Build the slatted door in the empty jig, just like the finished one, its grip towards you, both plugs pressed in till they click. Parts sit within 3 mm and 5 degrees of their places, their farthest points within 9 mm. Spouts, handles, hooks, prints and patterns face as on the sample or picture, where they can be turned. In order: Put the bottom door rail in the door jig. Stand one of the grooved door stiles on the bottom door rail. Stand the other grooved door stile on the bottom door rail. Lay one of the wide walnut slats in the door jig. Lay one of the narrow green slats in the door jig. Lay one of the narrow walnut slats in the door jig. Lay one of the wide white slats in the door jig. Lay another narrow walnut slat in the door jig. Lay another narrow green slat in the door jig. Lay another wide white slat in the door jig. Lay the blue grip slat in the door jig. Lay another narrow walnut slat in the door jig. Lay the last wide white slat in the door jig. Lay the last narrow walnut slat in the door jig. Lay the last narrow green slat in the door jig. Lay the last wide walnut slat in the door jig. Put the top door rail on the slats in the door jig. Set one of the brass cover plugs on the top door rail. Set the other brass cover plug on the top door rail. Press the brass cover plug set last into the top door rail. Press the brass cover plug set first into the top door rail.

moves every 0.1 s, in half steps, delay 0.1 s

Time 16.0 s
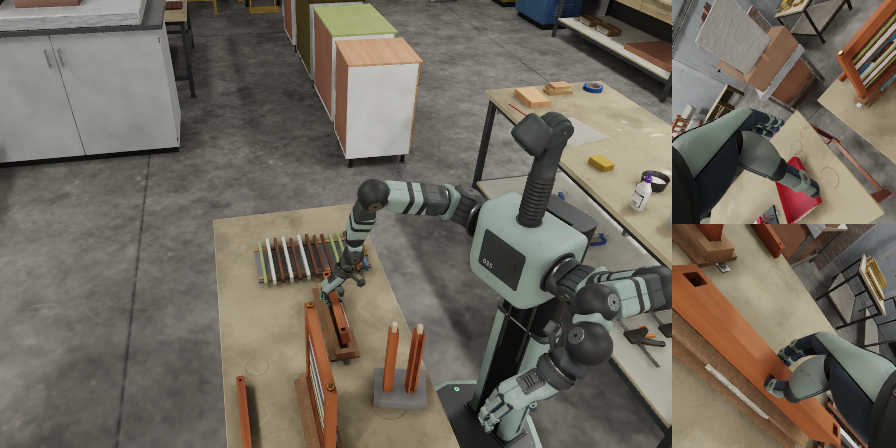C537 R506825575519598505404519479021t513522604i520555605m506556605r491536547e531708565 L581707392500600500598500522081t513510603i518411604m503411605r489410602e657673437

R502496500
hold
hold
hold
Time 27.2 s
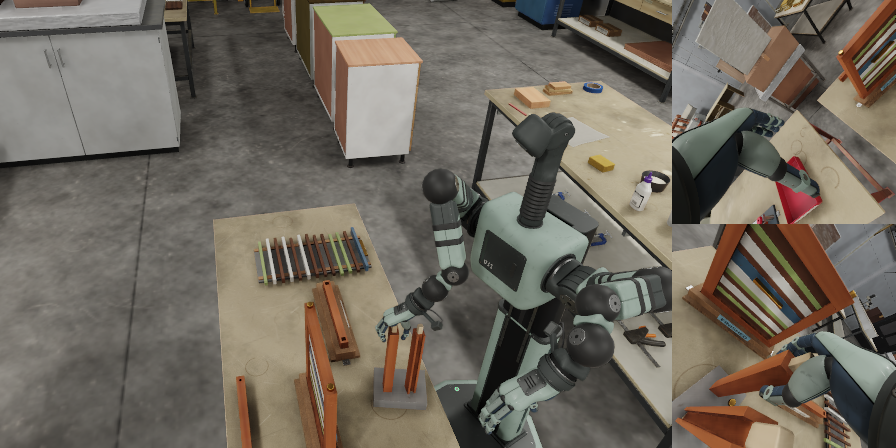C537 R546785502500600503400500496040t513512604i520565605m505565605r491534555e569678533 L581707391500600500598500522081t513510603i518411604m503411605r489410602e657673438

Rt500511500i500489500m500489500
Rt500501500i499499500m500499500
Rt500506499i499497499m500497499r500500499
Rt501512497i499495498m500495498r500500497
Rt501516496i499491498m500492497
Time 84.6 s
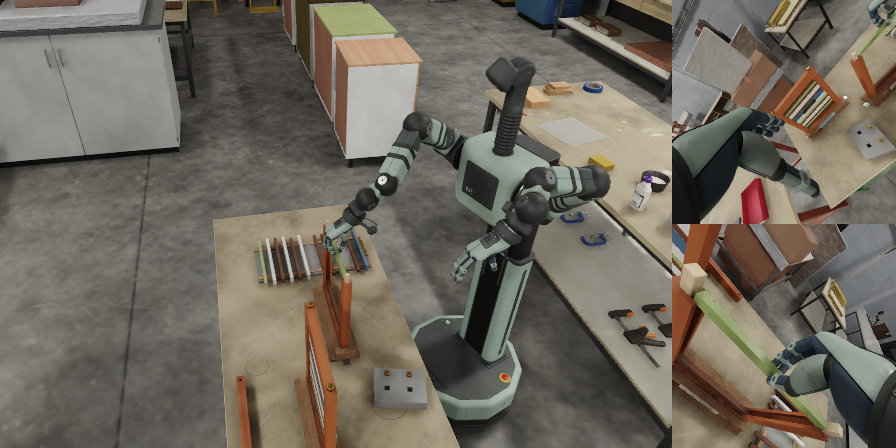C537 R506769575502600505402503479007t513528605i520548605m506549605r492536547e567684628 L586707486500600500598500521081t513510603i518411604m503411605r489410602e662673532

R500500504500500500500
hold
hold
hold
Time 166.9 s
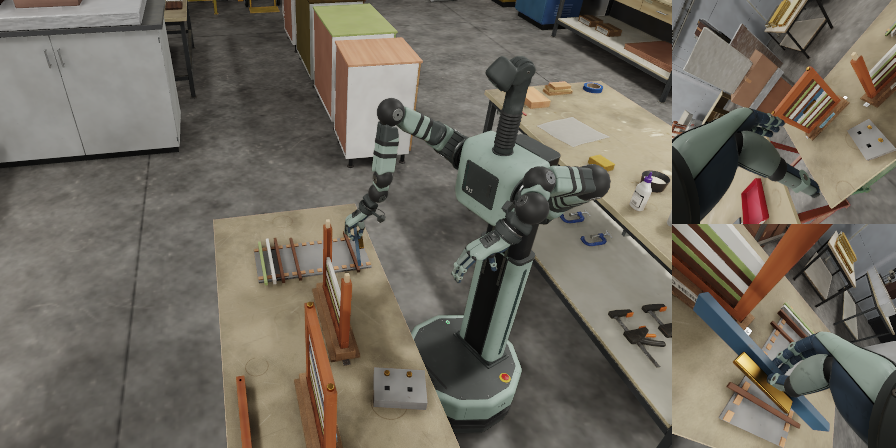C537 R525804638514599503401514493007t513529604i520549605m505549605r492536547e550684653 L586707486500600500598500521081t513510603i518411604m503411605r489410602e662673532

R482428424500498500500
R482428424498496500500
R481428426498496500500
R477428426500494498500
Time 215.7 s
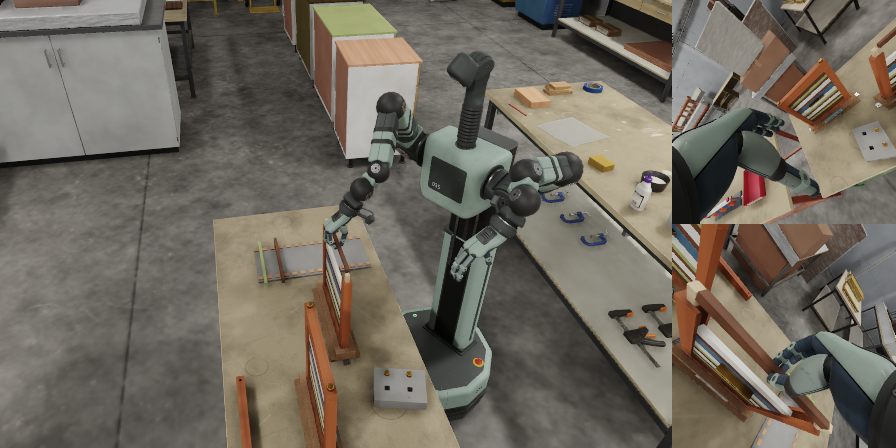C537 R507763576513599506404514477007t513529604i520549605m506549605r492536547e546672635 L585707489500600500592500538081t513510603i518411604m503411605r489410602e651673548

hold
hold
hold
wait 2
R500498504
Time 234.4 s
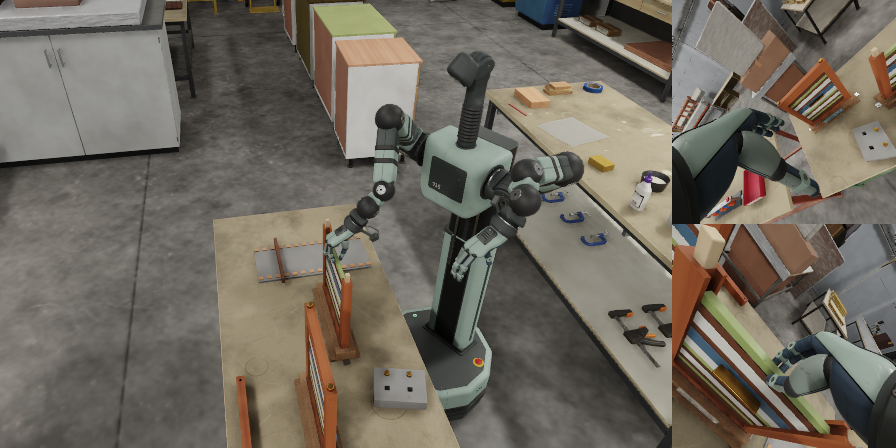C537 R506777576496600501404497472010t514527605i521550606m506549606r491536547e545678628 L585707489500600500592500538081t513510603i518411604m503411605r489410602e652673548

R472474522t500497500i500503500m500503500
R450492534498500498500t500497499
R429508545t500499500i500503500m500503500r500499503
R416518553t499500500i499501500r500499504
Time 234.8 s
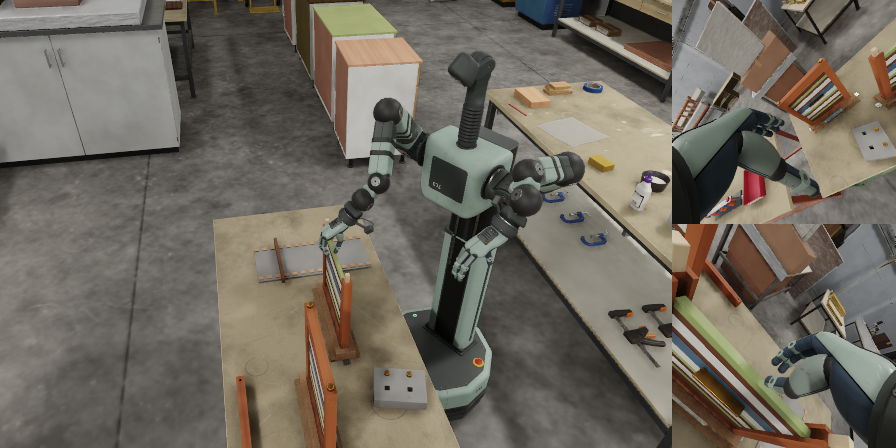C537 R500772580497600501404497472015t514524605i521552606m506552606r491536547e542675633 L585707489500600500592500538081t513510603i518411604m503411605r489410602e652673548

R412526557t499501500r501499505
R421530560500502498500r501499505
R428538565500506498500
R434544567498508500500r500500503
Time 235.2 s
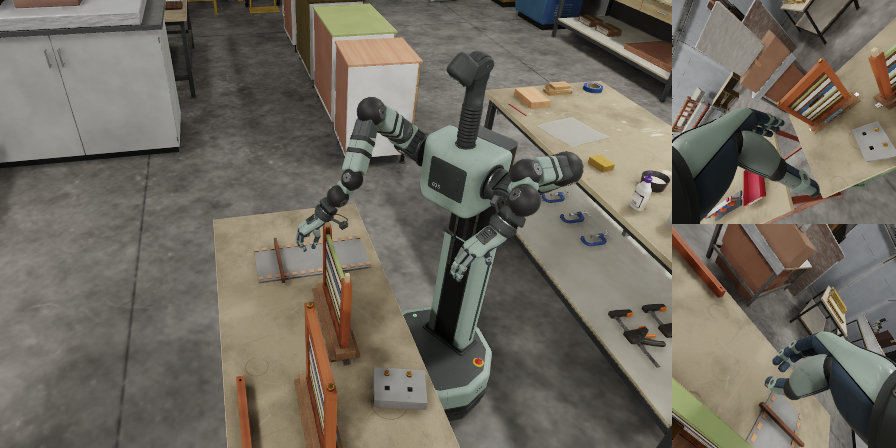C537 R481778591499600501404499473016t513525605i520553606m506554606r492534553e530678640 L585707489500600500592500538081t513510603i518411604m503411605r489410602e652673548

R440552568498510502500
R446558571500510500500r500500501
R453562572500510500500
R457564574500508500500
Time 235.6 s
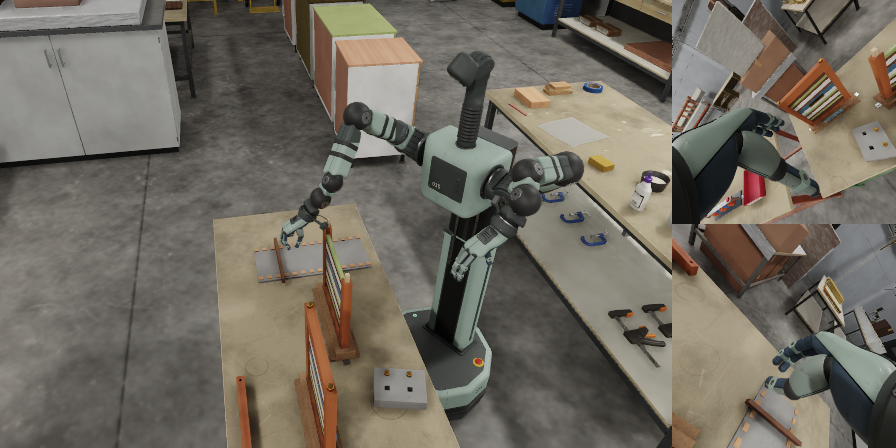C537 R468789605499600500402499479016t513525605i520553606m506554606r492534555e520686645 L585707490500600500592500538081t513510603i518411604m503411605r489410602e652673548

R463564575500506502500
R469564576
R473566578
R478564579500498500500
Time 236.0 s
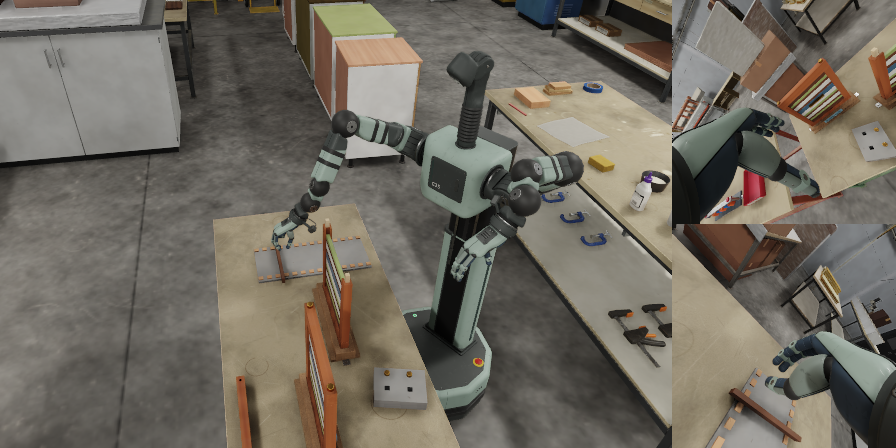C537 R459804621499600500401499484016t513525605i520553606m506554606r492534556e511695651 L585707490500600500592500538081t513510603i518411604m503411605r489410602e652673548

R484564581500496500500
R486566578500494500500
R486566578500494502500
R487564576500494502500
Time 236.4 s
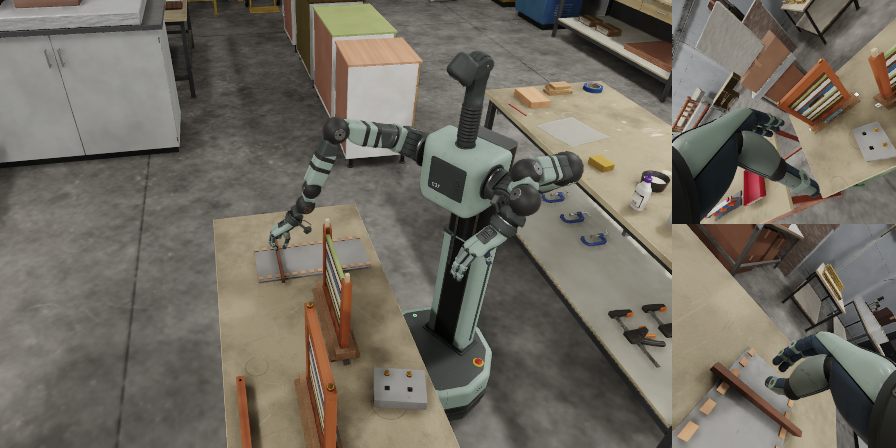C537 R454818638499600500402499481016t513525605i520553606m506554606r492534556e504706659 L585707490500600500592500538081t513510603i518411604m503411605r489410602e652673548

R492562562500496500500
R494560545500496500500
R497552527
R499538510
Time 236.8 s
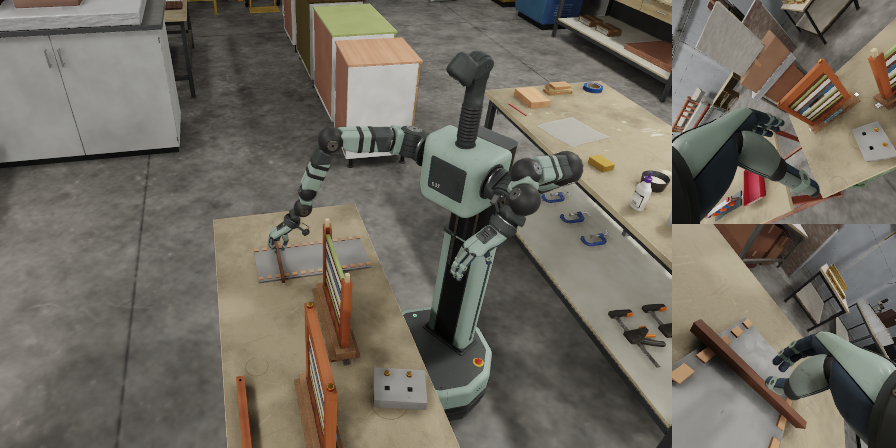C537 R452833651499600500403499477016t513525605i520553606m506554606r492534556e500719665 L585707490500600500592500538081t513510603i518411604m503411605r489410602e652673548

R502518502
R504504500
hold
hold
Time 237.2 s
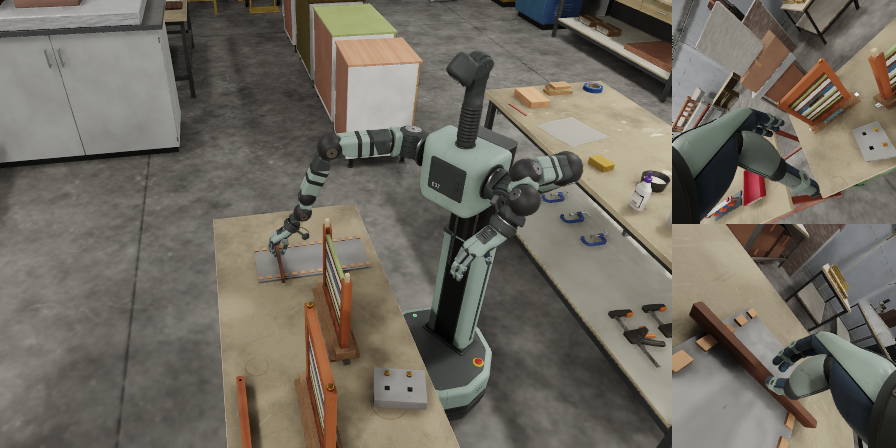C537 R451838652499600500403499477016t513525605i520553606m506554606r492534556e499724665 L585707490500600500592500538081t513510603i518411604m503411605r489410602e652673548

hold
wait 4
R502498500
R502498498
hold
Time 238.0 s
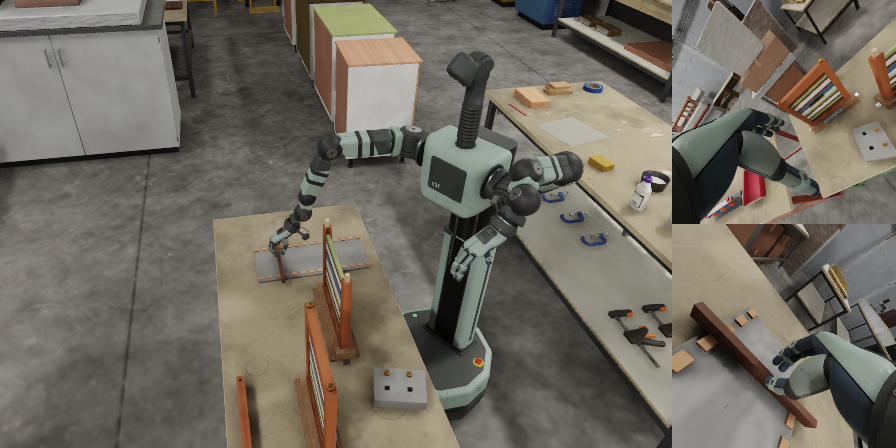C537 R452838652499600500403499477016t513525605i520553606m506554606r492534556e499724665 L585707490500600500592500538081t513510603i518411604m503411605r489410602e652673548

hold
hold
R502506502
R502516502
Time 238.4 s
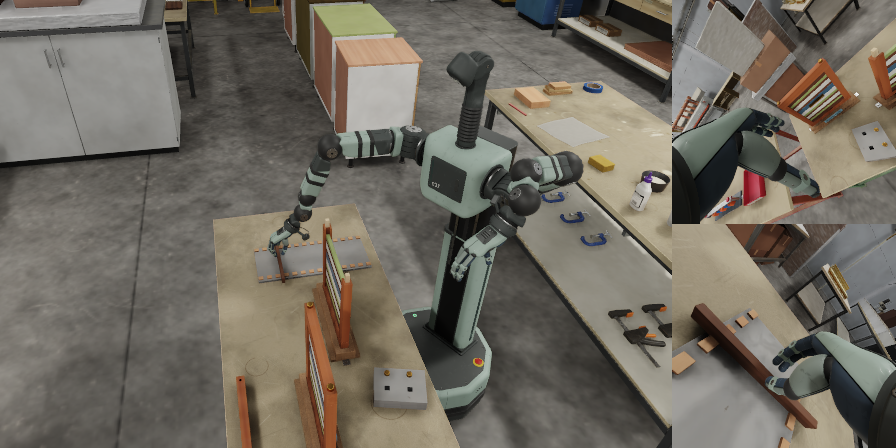C537 R451838652499600500403499477016t513525605i520553606m506554606r492534556e499724664 L585707490500600500592500538081t513510603i518411604m503411605r489410602e652673548

R502522502
R500520502
R500518502
R502518502
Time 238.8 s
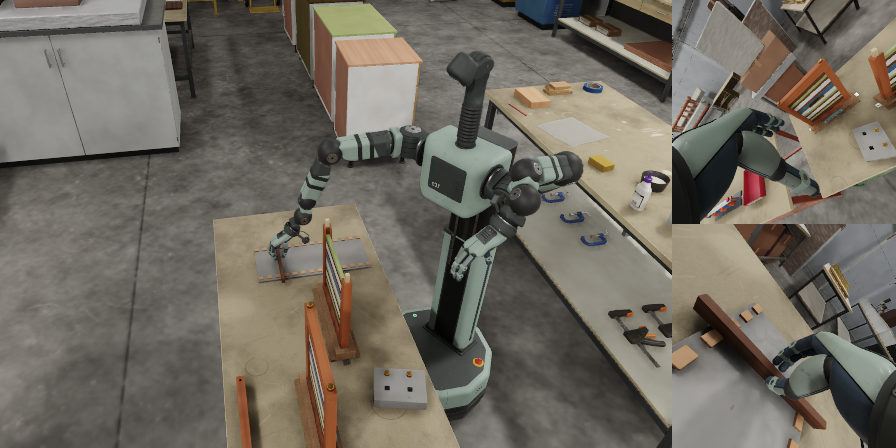C537 R451843652499600500403499477016t513525605i520553606m506554606r492534556e500729664 L585707490500600500592500538081t513510603i518411604m503411605r489410602e652673548

hold
hold
hold
Rt500504500i500495500m500495500
Rt500505500i500494500m500494500
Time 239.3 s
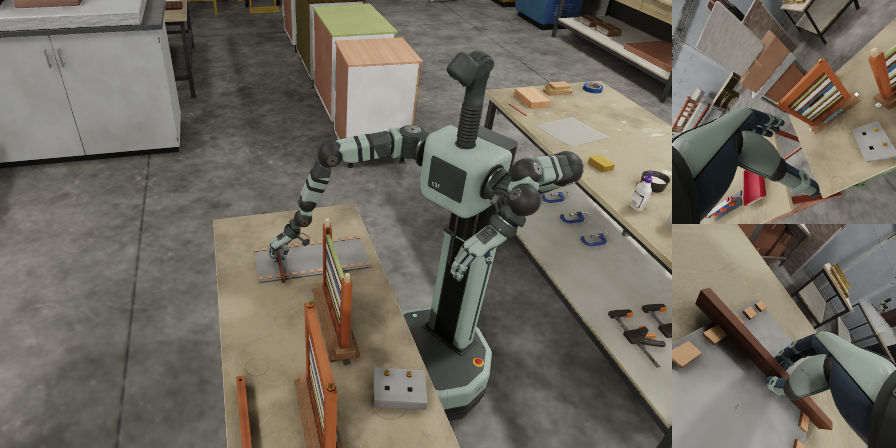C537 R452845652499600500403499477016t513525605i520553606m506553606r492534556e500731664 L585707490500600500592500538081t513510603i518411604m503411605r489410602e652673548

Rt500505500i500494500m500494500
Rm499498499
R502500502t500505498i499496498m499497498
Rt501510496i499494497m499495497r500500498
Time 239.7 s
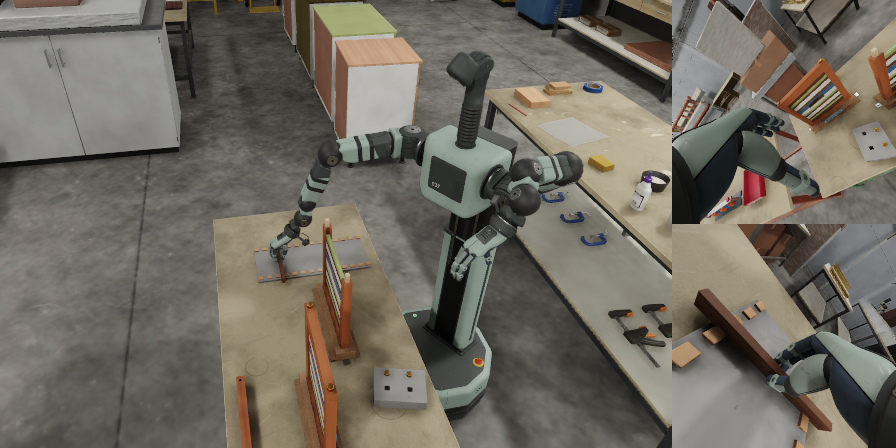C537 R451845652499600500403499477009t513527605i520549606m505549606r492534556e500731664 L585707490500600500592500538081t513510603i518411604m503411605r489410602e652673548

Rt501514495i498493497m500493497
Rt501513496r500500497
hold
Rr500500498
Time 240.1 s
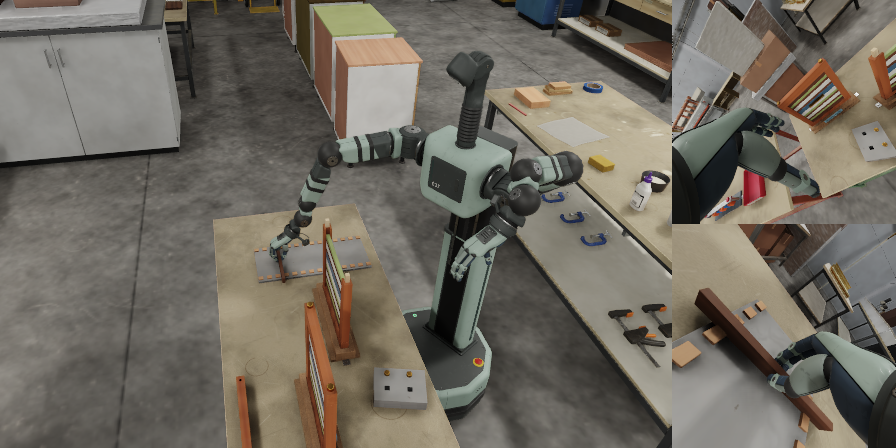C537 R452845652499600500403499477007t513529604i519549606m506549606r492534553e500731664 L585707490500600500592500538081t513510603i518411604m503411605r489410602e652673548

Rr500500498
hold
Rr500500498
R502486500
R502466500r500500498
R504444500
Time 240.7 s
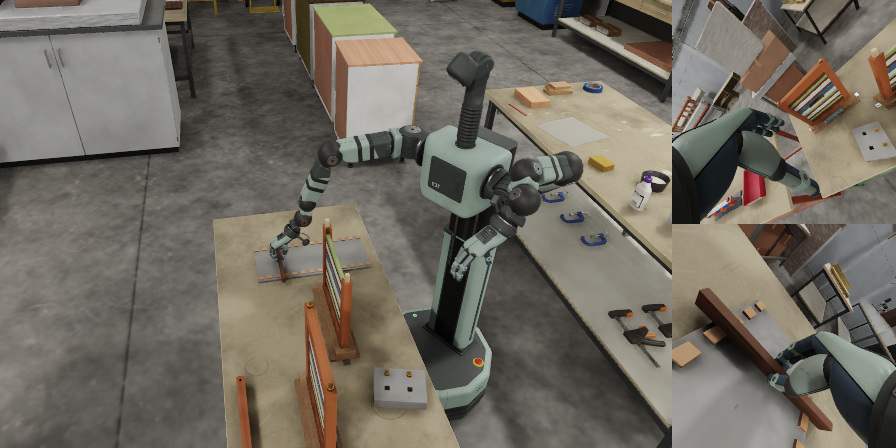C537 R452845652499600500403499477007t513529604i519549606m506549606r492534550e500730664 L585707490500600500592500538081t513510603i518411604m503411605r489410602e652673548

R505428493500502498500
R507428479500508496500r500501498
R511438456501514492500
R514442436502518488500
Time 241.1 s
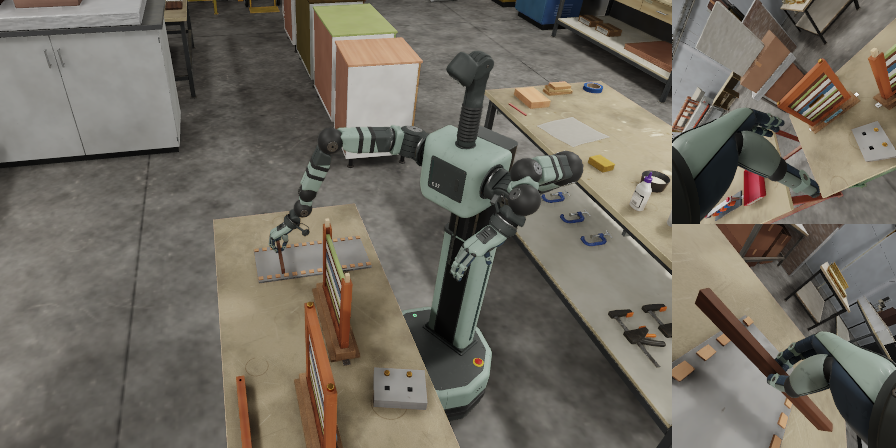C537 R452831650500600500402500480007t513529604i519549605m506549605r492534548e500716664 L585707490500600500592500538081t513510603i518411604m503411605r489410602e652673548

R521442423502522486500
R524436420502520488500r499501500
R527428424503516490500
R530422430501508492500
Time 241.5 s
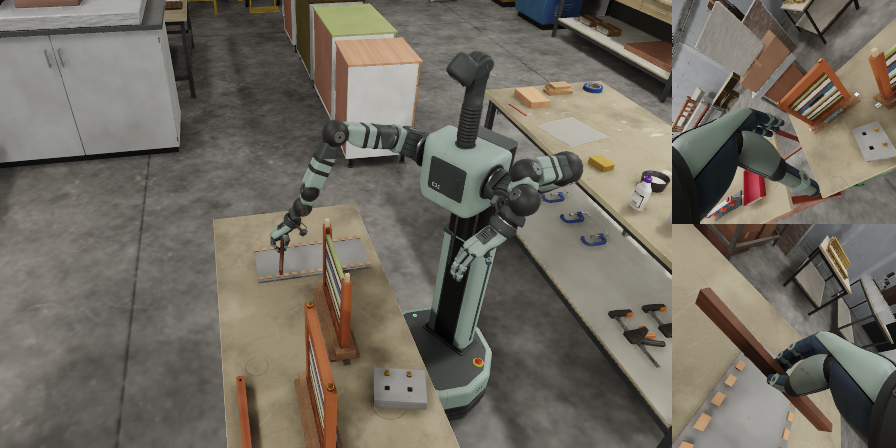C537 R456819636509600502401509493007t513529604i519549605m506549605r492535547e505705655 L585707490500600500592500538081t513510603i518411604m503411605r489410602e652673548

R531418438
R531414444500498498500
R531412444500496498500
R533414443500494500500
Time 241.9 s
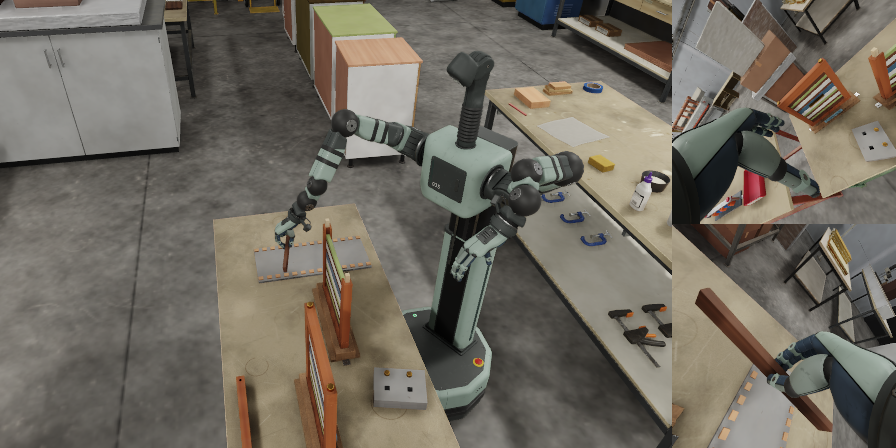C537 R463800620513599502401513498007t513529604i519549605m506549605r491536547e513692650 L585707490500600500592500538081t513510603i518411604m503411605r489410602e652673548

R537416441500492500500
R543420442500492498500
R547422442500492498500
R553428443500492500500
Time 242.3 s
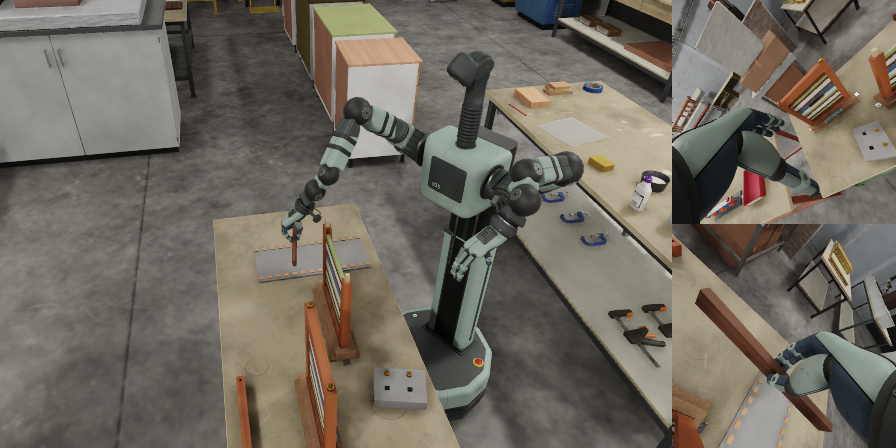C537 R472781607513599503401513493007t513529604i519549605m506549605r491536547e523681647 L585707489500600500592500538081t513510603i518411604m503411605r489410602e652673548

R559432442500492500500
R563438442500492500500
R567442441500490500500
R571446443500490498500
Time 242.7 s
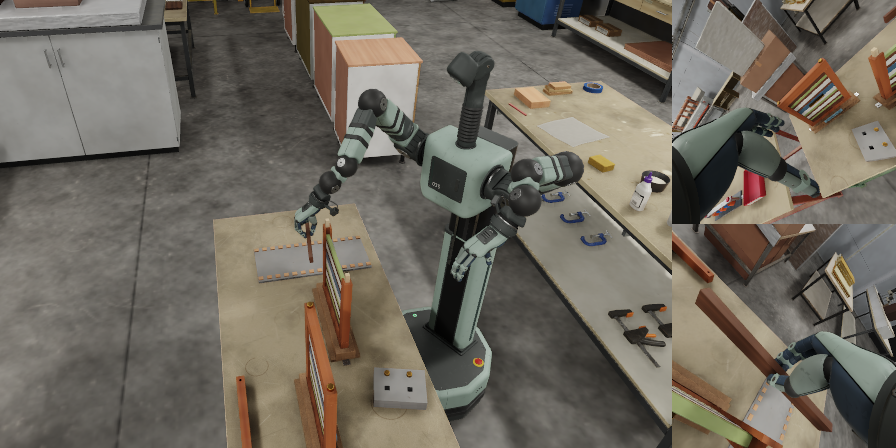C537 R484767594513599504402513487007t513529604i519549605m506549605r491536547e534673644 L585707490500600500592500538081t513510603i518411604m503411605r489410602e652673548

R571448443500490498500
R568452447498490500500
R561458454498492500500
R546480466500494498500
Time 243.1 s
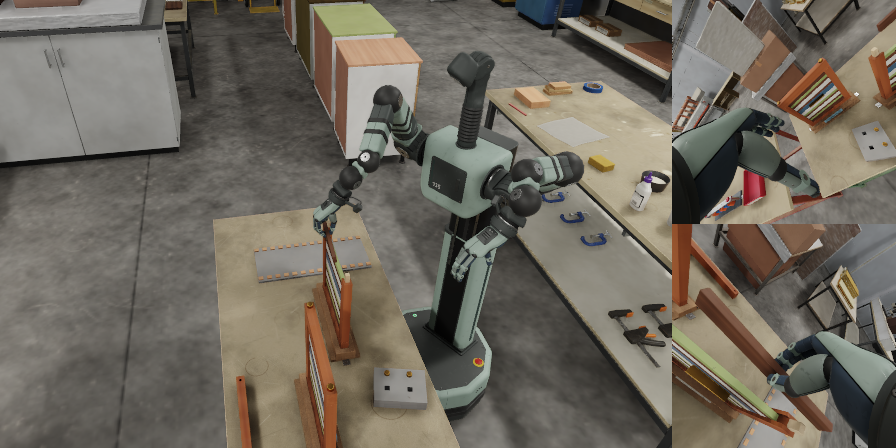C537 R500755581512599505403513479007t513529604i519549605m506549605r491536547e545668640 L585707489500600500592500538081t513510603i518411604m503411605r489410602e652673548

R524516483
R507538495
R498538502
R499534506
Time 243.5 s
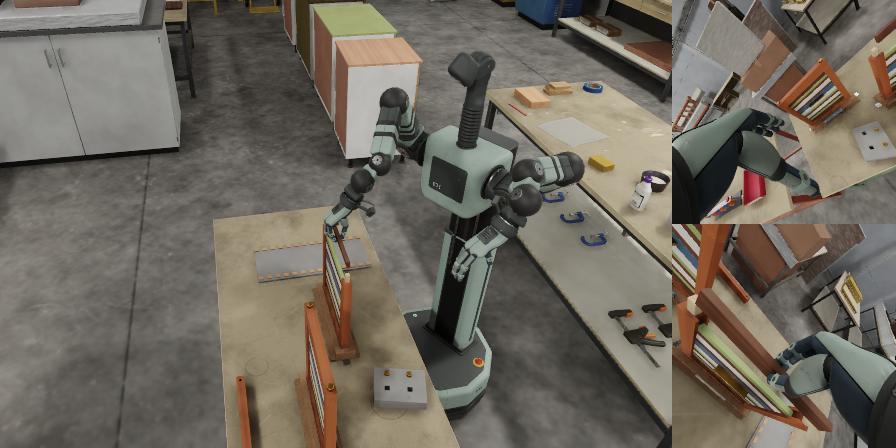C537 R507757576513599506404514477007t513529604i519549605m506549605r491536547e548669637 L585707489500600500592500538081t513510603i518411604m503411605r489410602e652673548

R501530506e483516490
R502520504
R500508504
hold
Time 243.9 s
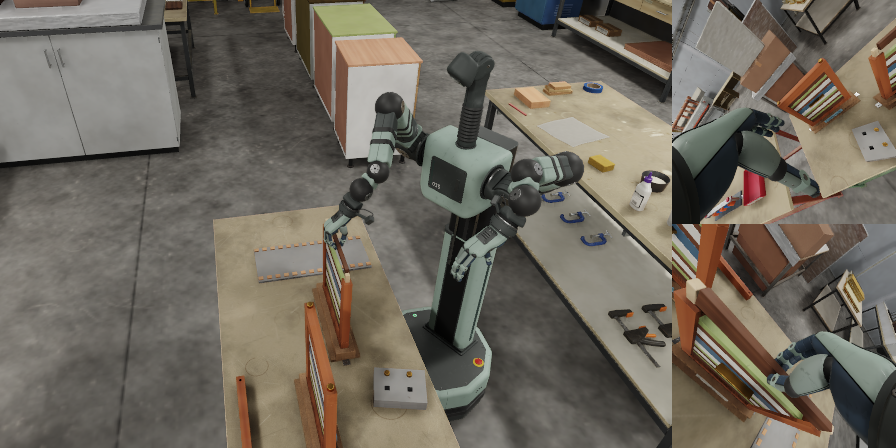C537 R507764576513599506404514477007t513529604i519549605m506549605r491536547e545672635 L585707489500600500592500538081t513510603i518411604m503411605r489410602e652673548

R500500504
hold
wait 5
R499498506
hold
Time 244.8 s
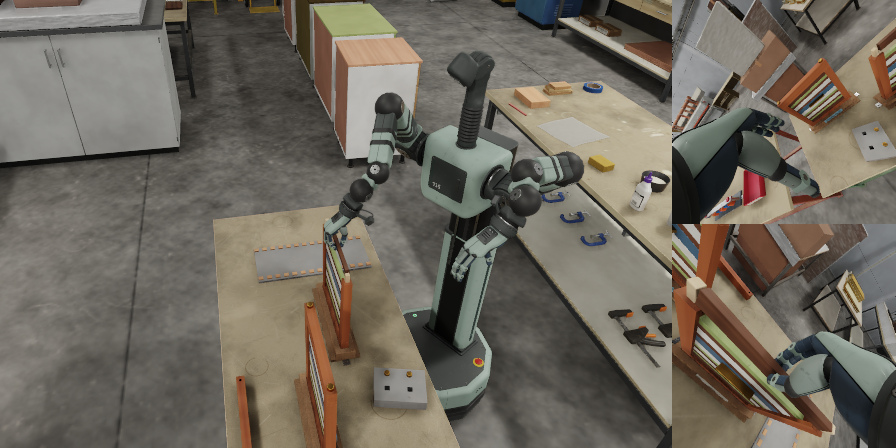C537 R507764576513599506404514477007t513529604i519549605m506549605r491536547e545672635 L585707489500600500592500538081t513510603i518411604m503411605r489410602e652673548

hold
hold
R498506502500498498500
R496512502501498496500
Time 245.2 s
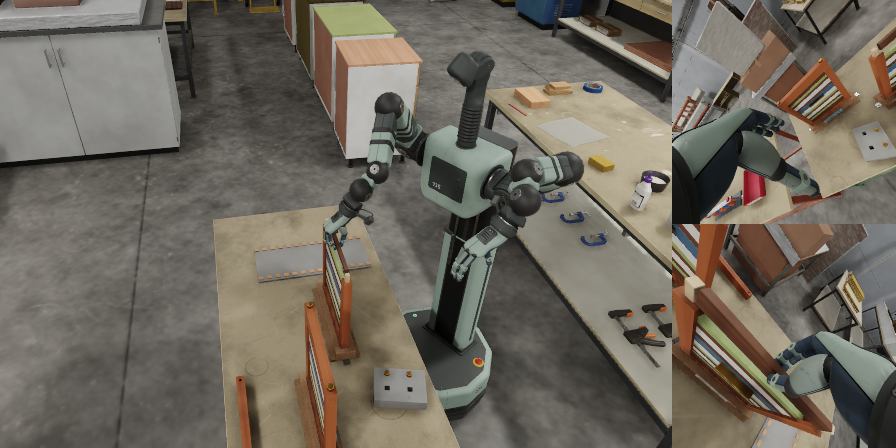C537 R506764576513599506404514477007t513529604i519549605m506549605r491536547e545672635 L585707489500600500592500538081t513510603i518411604m503411605r489410602e652673548

R494512503
R494508503
R494504503
R494502503498500502500
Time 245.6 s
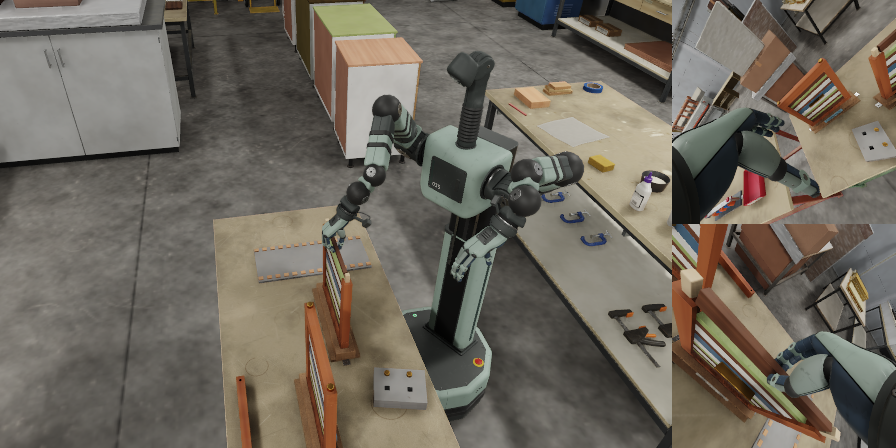C537 R505767576515599507404516476007t513529604i519549605m506549605r491536547e543674634 L585707489500600500592500538081t513510603i518411604m503411605r489410602e652673548

R500504504497500510500
R507506505494500519500
R506502503496500515500t500512496i500494498m499494497
hold
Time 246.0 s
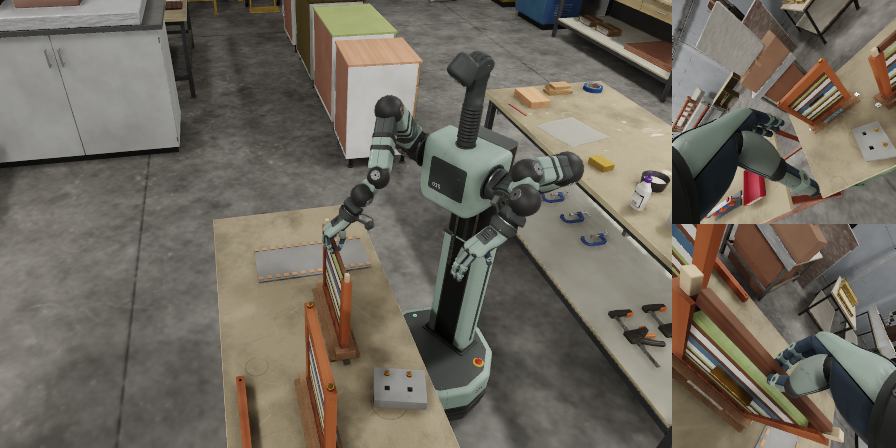C537 R505768576506600504403507476007t513529604i519549605m506549605r491536547e545674633 L585707489500600500592500538081t513510603i518411604m503411605r489410602e652673548

hold
hold
R500500504
hold
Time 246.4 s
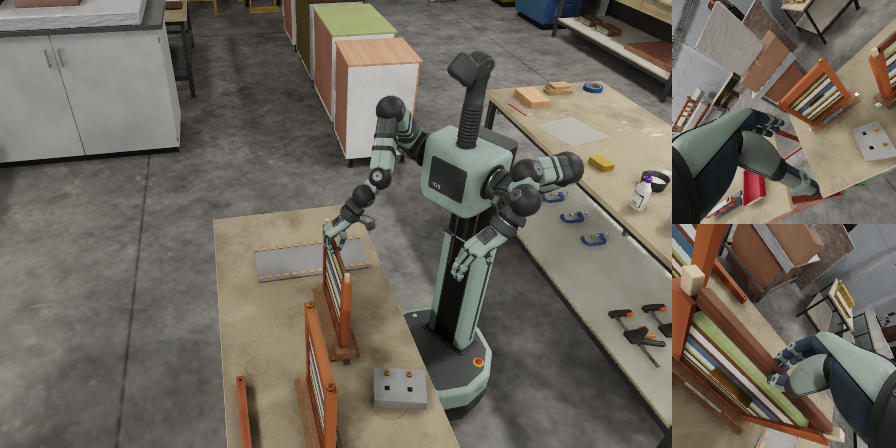C537 R505768576505600504403506476007t513529604i521549605m505549605r491536547e546674633 L585707489500600500592500538081t513510603i518411604m503411605r489410602e652673548

hold
hold
hold
hold
R502504504499500506500
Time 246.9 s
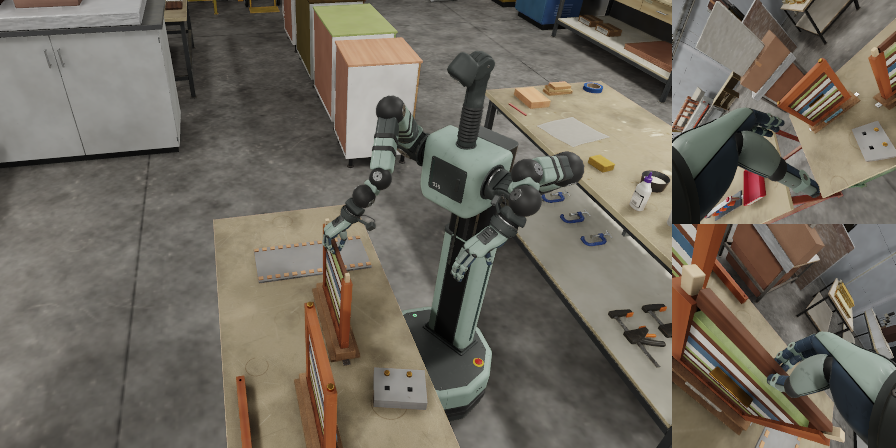C537 R505768576505600504403506476007t513529604i521549605m505549605r491536547e546674633 L585707489500600500592500538081t513510603i518411604m503411605r489410602e652673548

R504512503497500510500
R504520503495500509500
R504524503497498506500
R502516504
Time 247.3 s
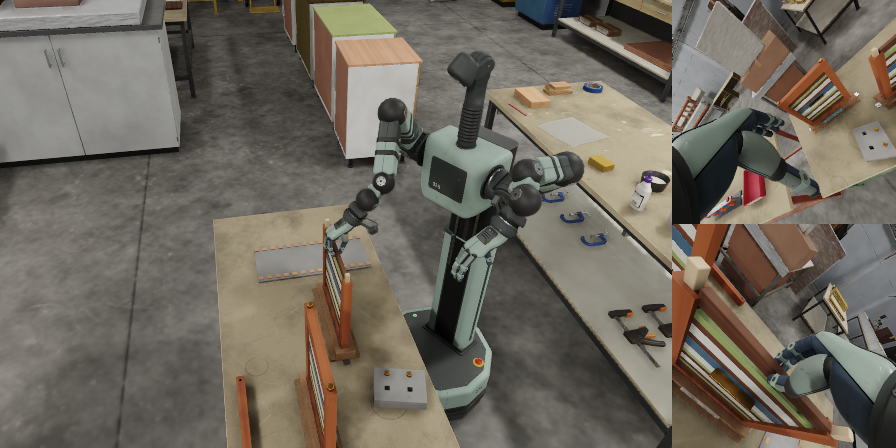C537 R506771576500600502403500475007t513529604i521549605m505549605r491536547e547675631 L585707489500600500592500538081t513510603i518411604m503411605r489410602e652673548

hold
hold
hold
hold
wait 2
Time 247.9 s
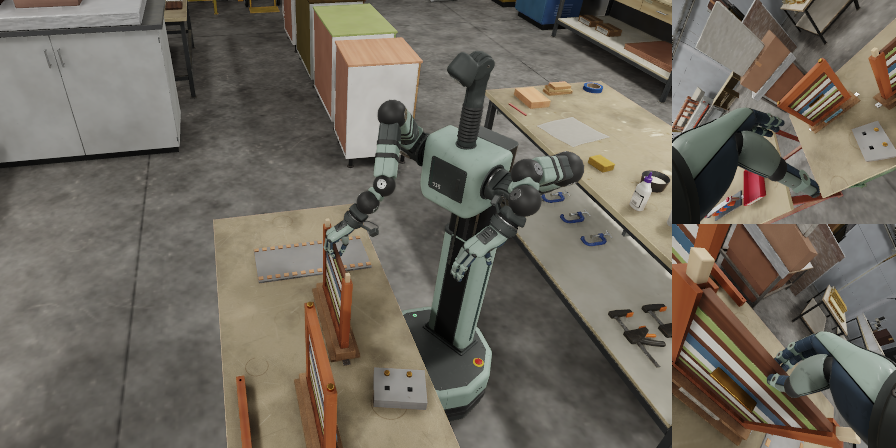C537 R506773576498600501403499475007t513529604i521549606m505549605r491536547e547676630 L585707490500600500592500538081t513510603i518411604m503411605r489410602e652673548

Rt500506498i499497499m500497499
R499496504t500501500i500499500m500499500
R500494504t500499500i500501500m500501500
R500490504
R499476504t500499500i500501500m500501500
R493460509t500501500i500499500m500499500
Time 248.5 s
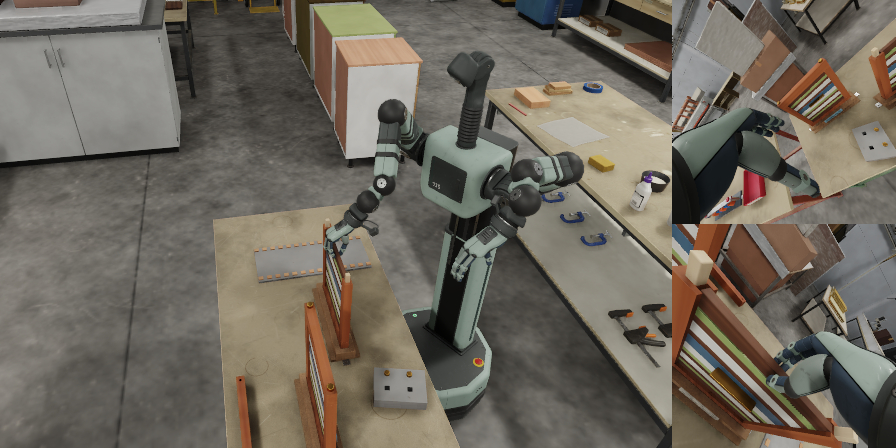C537 R506772576499600501403499475010t513527605i521550606m505550606r491536547e547675630 L585707489500600500592500538081t513510603i518411604m503411605r489410602e652673548

R475462525500494500500t500498500i500503500m500503500
R453474540500488500500t500494500i500507500m500507500r500499504
R430480555498484498500t500490500i499510500m500510500r501498505
R418486567498480498500t500489500i499511500m500511500r501498506
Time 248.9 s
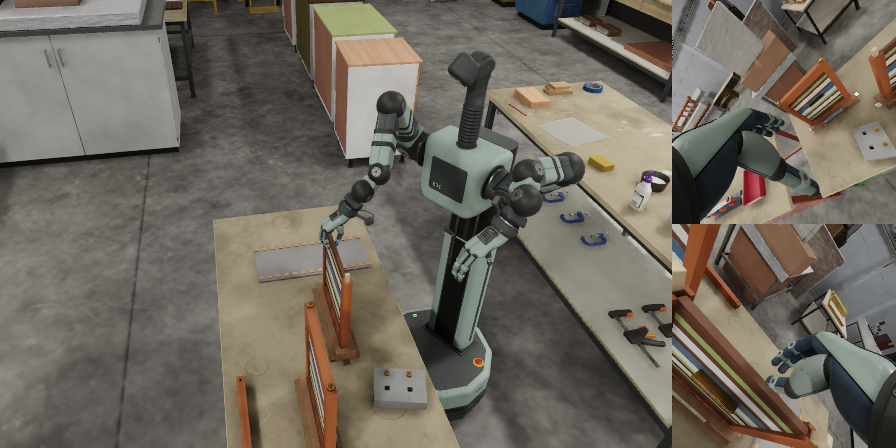C537 R500765580498600501405499470015t512525605i521553606m505553606r491536548e545671637 L585707489500600500592500538081t513510603i518411604m503411605r489410602e652673548

R417498575498478500500t500489500i500511500m500511500r500499504
R425512580500480500500t500494500r500500503
R438530582500482500500r500500502
R448546583500482500500t500499500
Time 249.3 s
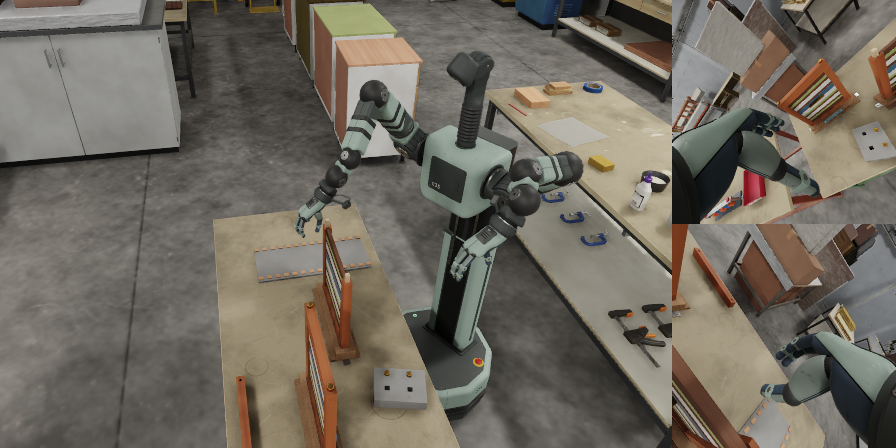C537 R482765595500600500410500456040t512513605i520566606m505566606r491534554e532669652 L585707490500600500592500538081t513510603i518411604m503411605r489410602e652673548

R456558584500482502500
R460562584500484502500
R464564583500486500500
R464566583500486500500
